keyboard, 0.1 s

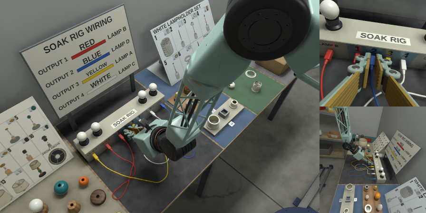R -127 891 586, -54 64 55, 72 0 70, 12. Base. Camera 944, 0 78 63, 100 0 0

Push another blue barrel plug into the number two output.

> d4 s4 x12
